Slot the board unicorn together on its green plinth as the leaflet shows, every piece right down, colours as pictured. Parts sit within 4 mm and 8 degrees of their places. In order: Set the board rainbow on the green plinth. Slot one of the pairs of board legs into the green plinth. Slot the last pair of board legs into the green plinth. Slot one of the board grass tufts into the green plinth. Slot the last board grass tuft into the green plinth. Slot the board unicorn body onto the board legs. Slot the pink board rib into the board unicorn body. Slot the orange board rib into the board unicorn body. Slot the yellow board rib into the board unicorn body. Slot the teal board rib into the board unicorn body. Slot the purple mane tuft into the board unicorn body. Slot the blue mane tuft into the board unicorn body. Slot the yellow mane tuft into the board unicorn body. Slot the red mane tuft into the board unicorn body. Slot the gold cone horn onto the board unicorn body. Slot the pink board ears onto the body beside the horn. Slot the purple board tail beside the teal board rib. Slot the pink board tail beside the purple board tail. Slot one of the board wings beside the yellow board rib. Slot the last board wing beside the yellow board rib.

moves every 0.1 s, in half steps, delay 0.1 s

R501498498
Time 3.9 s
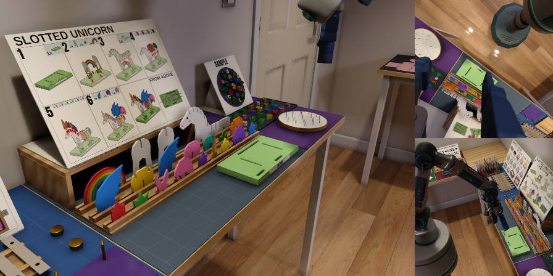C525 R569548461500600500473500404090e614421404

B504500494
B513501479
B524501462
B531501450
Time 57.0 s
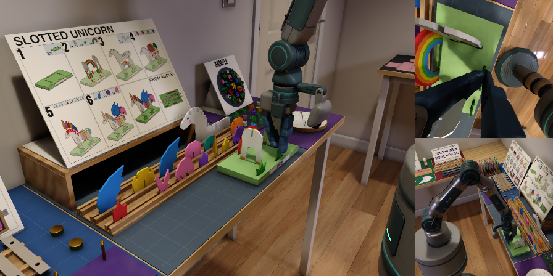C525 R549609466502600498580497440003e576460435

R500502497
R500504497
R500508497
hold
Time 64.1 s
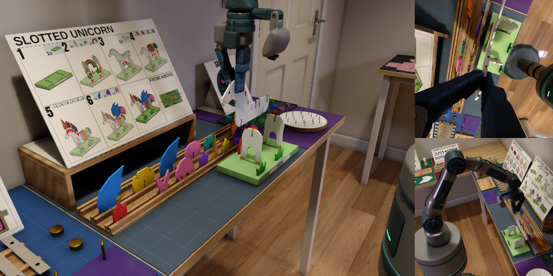C525 R522564459500600500581500441004e583443411

R519500479
R507500492
R503498498
hold
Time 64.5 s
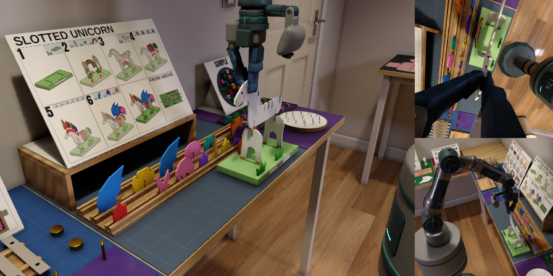C525 R525564455502600499580498441004e585442410

hold
R506498501500500503500
R509498506498500504500
R511496512492500509500
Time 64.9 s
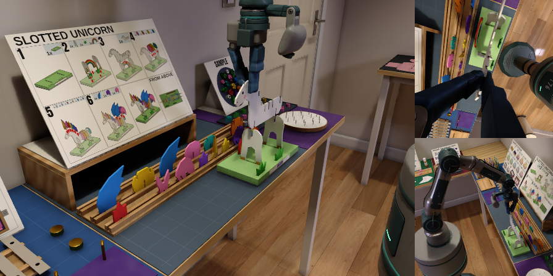C525 R526564456500600498580499440004e585442410

R512494516485498514500
R516494518481500514500
R516494518482500513500
R515496516484500512500
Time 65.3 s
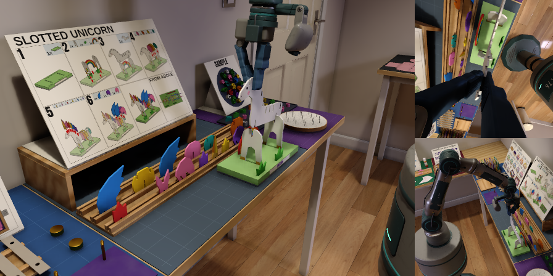C525 R529563460491598485581499441004e588443415

R514498512487500510500
R509498506492500506500
hold
R496496491
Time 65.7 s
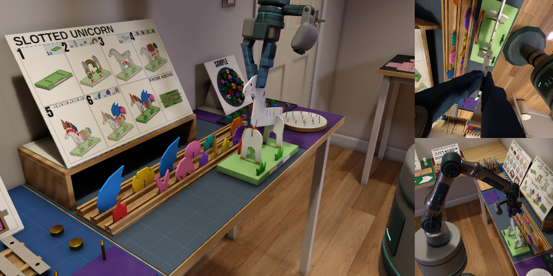C525 R531563462486597479581499441004e590444418

R491496484
R493498488502500499500
R497500492
R496506491506500495500
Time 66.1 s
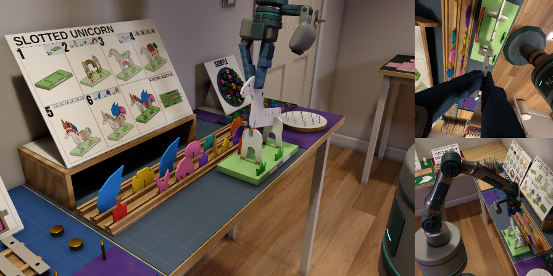C525 R529564460486597479581499441004e589443417

R492514486513500490500
R488518481517500490500
R490518480517500490500
R492518483514500489500
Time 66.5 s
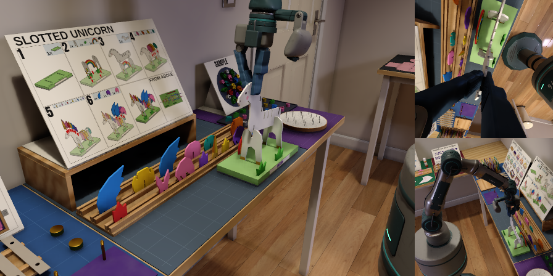C525 R527568457493599490581499441004e586443414

R493516488513500490500
R494516489511500492500
R496512488510500493500
R497508492
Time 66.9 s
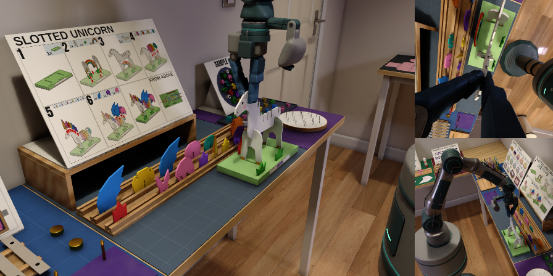C525 R526571455500600498581499441004e582444412

R499502496
R502502499
hold
R502500499
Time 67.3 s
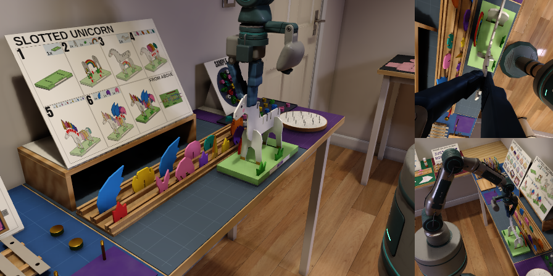C525 R525573455500600499581499441004e581444412

R502498499502500499500
hold
hold
R502504499
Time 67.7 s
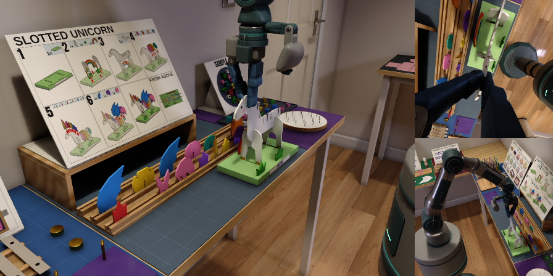C525 R525573455501600499581499441004e581445412

R502510499
R502514499
R502512499
R502506499501502502500
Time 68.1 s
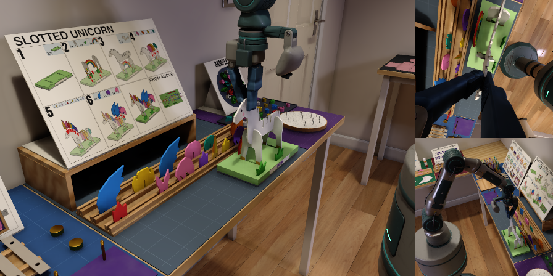C525 R525576455501600499581499441004e580446413

R502500499501502502510
R500498497500500500505
hold
hold
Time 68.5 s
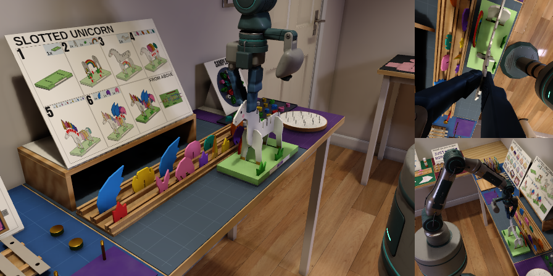C525 R525576455501600499580499440016e579446413

R502498499
hold
R502496499
R503484498
R505468496
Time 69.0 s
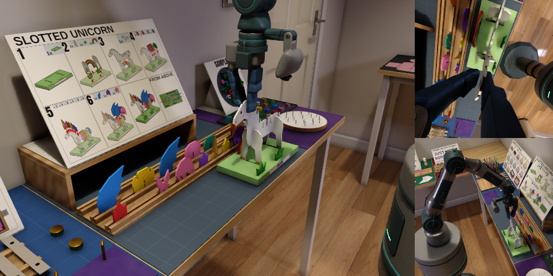C525 R525575455501600499580499440011e580445413

R505450496
R499442498
R487460502503500498500
R471486504506500495500
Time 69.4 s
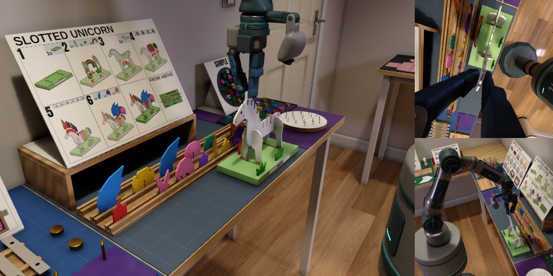C525 R525565455501600500580499440011e584442409

R439514508508500494500
R410530513508500494500
R392540516509500496500
R389546518509498496500
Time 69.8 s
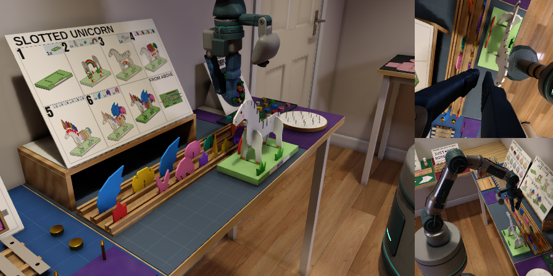C525 R507571458506600506580499440011e570451413

R400558517509498496500
R418576514509500496500
R444588509509500498500
R469592505506500501500
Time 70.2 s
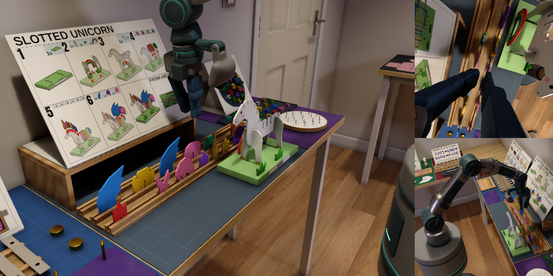C525 R489586461510599512580499441011e552468417

R488576501504500502500
R500556500503500500500
R502528499
hold
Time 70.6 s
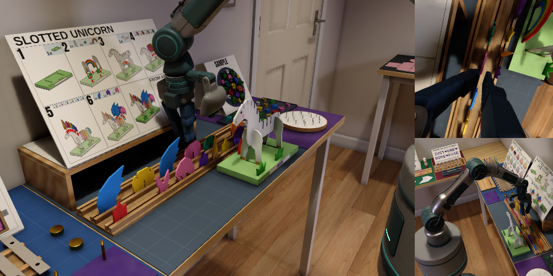C525 R488599461511599513580499440011e547476419

hold
hold
hold
hold
R503514500
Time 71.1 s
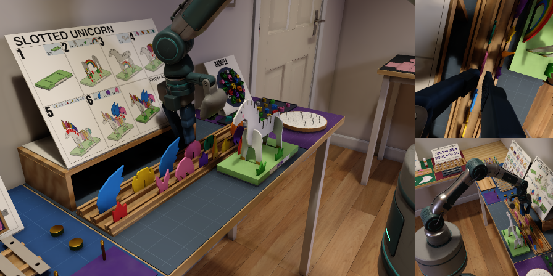C525 R487599462510599514580500441011e547475419

R501530502
R501542502
R500540500
R500532500
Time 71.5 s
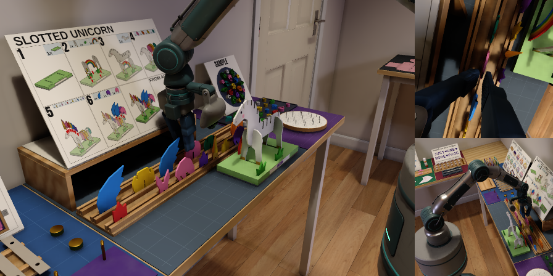C525 R487607462510599513580500441011e544480421

R500522500
R500510500
R502502499501500502489
hold
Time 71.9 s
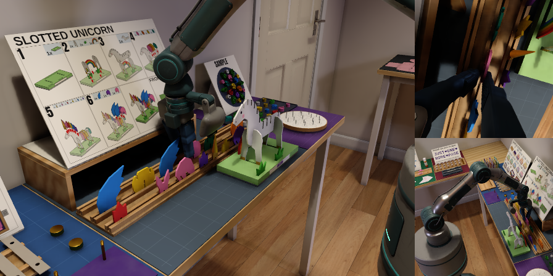C525 R487611462510599514580500441011e543483421

hold
hold
R502496499
R502490499
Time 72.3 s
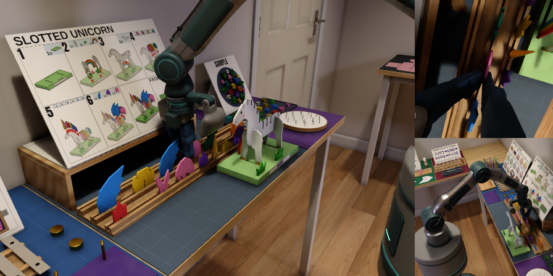C525 R487611462510599514580500441003e543482421

R502480499
R502472499
R502466499
R502454499499508498500
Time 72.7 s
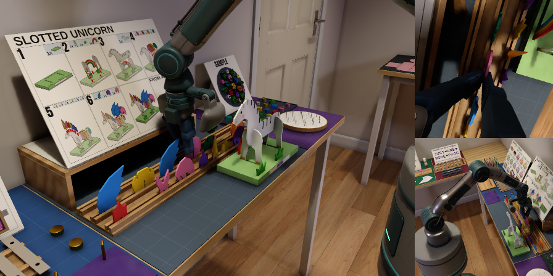C525 R487606462510599514580501441003e545479420

R507440500499520498500
R521418504500536500500
R539404509500550500500
R571414517499570499500
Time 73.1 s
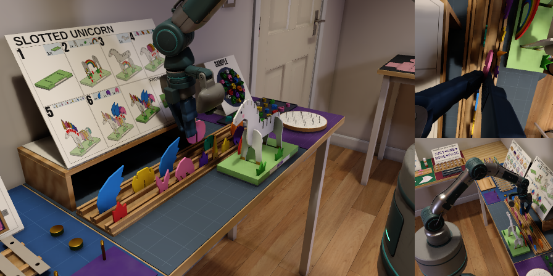C525 R491590463513599511564501423003e551470419

R599438527497588497500
R620462533497592498500
R626476534499586497500
R624484533498578498500
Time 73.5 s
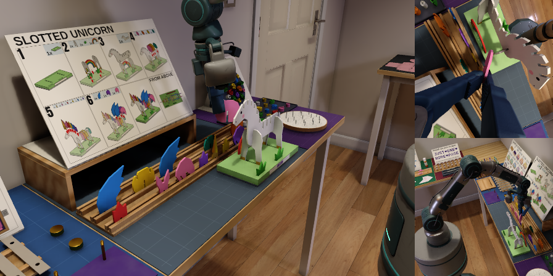C525 R514581470517599500505499400003e565460424

R611488529498572498500
R578494521498560498500
R545500510500550498500
R520504502499548498500
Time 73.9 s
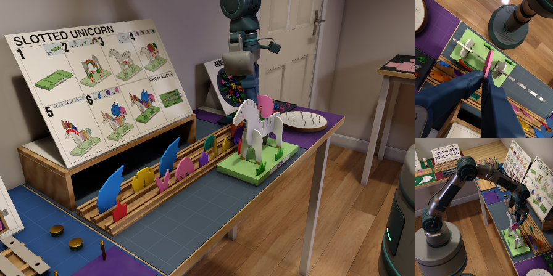C525 R531580474515598491460498408003e574456428

R505504498500546500500
R501502497500530500500
hold
hold
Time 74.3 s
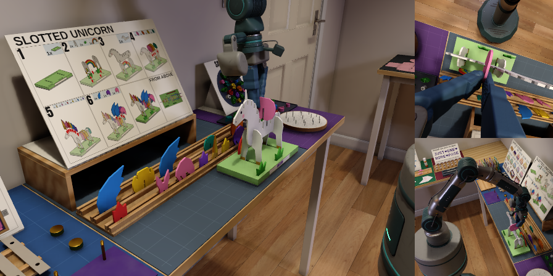C525 R532581474513598487440498420003e575457429

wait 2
R502498496
R502502496502500499500
R500514497
R500526497
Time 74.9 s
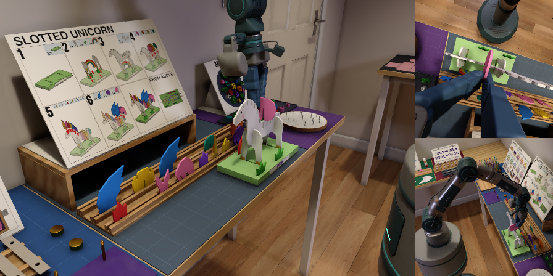C525 R532581474514598488441499420003e574457430

R500534497
R500536497
R500538497
R502536496
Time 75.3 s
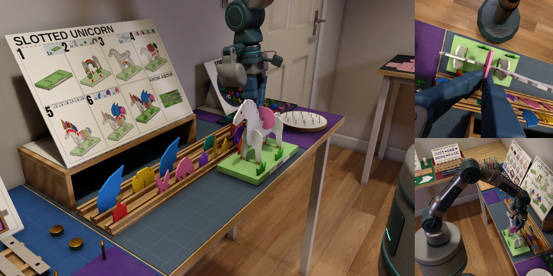C525 R532589474514598488441499420003e571461433

R503528498
R502518499
hold
R500500497
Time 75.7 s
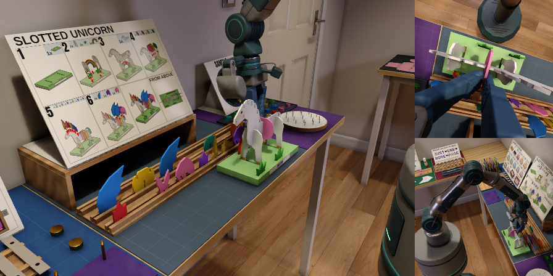C525 R532595474514598488441499420003e570464434

hold
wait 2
R500498497500500500507
R499498496500500500510
R499498496500500500503
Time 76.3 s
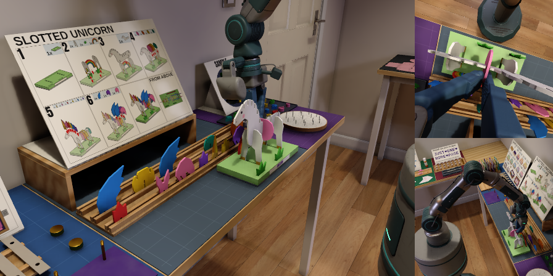C525 R532595474514598488441499420003e570464434

hold
R494496505
R486494511
R472494519
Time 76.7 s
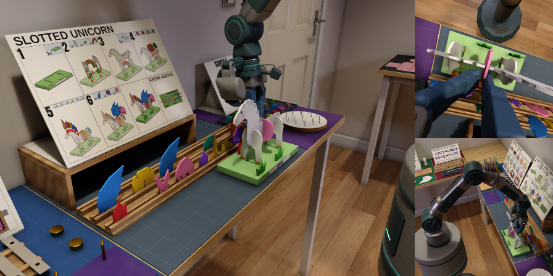C525 R531595475514598488441499420008e569465435

R467492522501496502500
R478492517501478502500
R494490509501458502503
R498492516503444501500
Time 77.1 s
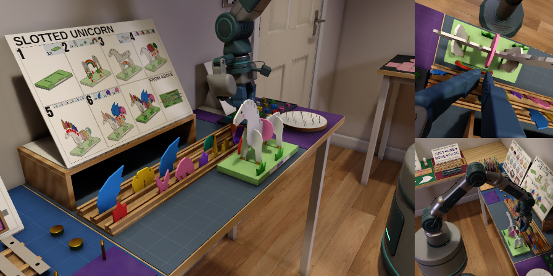C525 R525594479515598490450498414008e567467435

R497496533503436501500
R493506559503424501500
R490512583501412504500
R489514594500404504500
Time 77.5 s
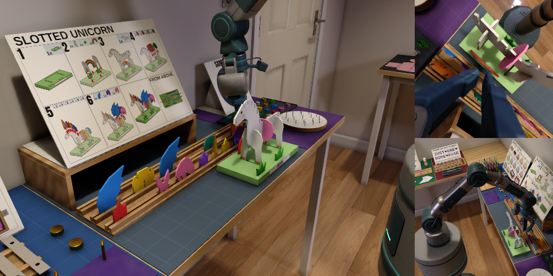C525 R524595489516599499499499400011e565471439

R489514591502404502500
R490512570503416503500
R492510545503430503500
R497506519503442502500
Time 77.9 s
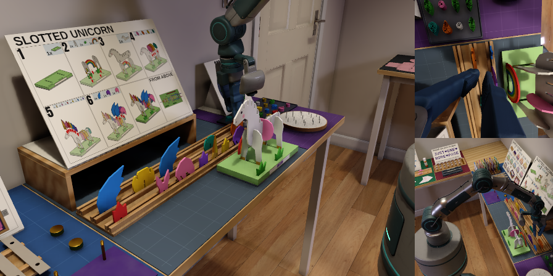C525 R521598506512599508560499420011e565477444

R498504506502452501500
R499500499501470501500
hold
hold
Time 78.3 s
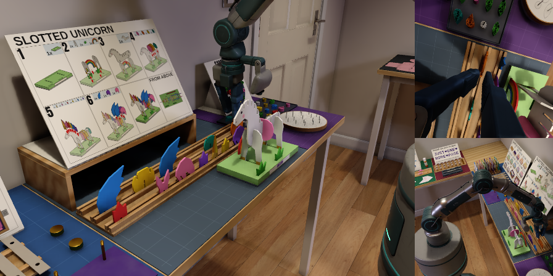C525 R521599508508599511581500441011e566477444

hold
R502514499
R502530499
R502540499
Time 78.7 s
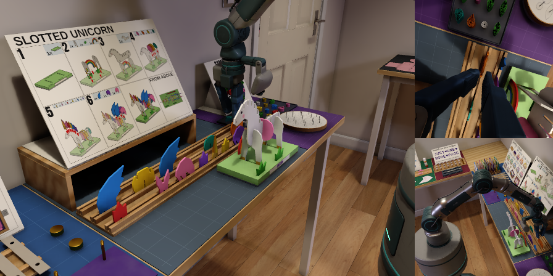C525 R521602508508599511581500441011e565479445

R500538497
R500532497
R499520498
R500508500
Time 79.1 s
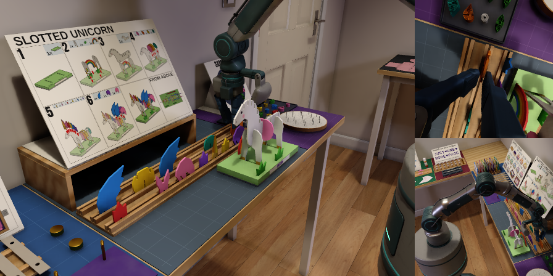C525 R521610508508599511580500441011e563483447

R502500499500500500489
hold
hold
hold
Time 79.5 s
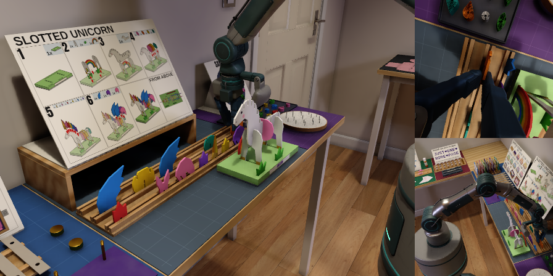C525 R521610508508599511580500441003e563484447

R500496497
R500490497
R500480497
R500472497
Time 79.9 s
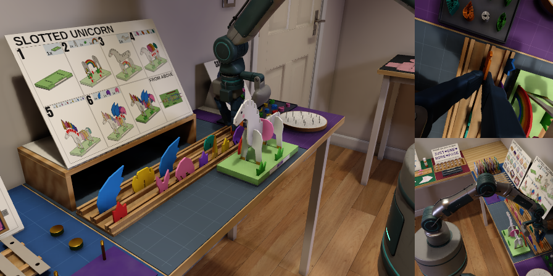C525 R521610508508599511580500441003e564483447

R500464497500502500500
R504454495500514500500
R504440489499528498500
R513424474499550498500
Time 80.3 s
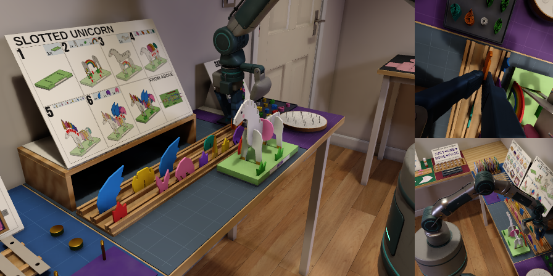C525 R521602508509599511576500435003e566477445

R522416456499568499500
R534424434498586499500
R540438416498598499500
R546452404498602499500
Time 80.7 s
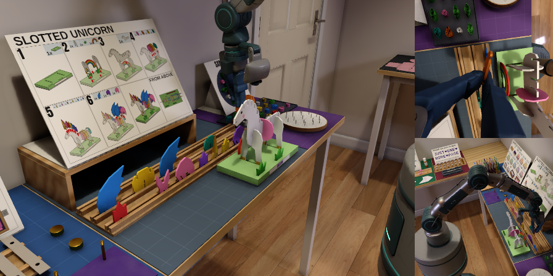C525 R526586498513599504532500405003e571464436

R547462400496598499500
R537476421496584500500
R523488450496568499500
R512500476496558499500
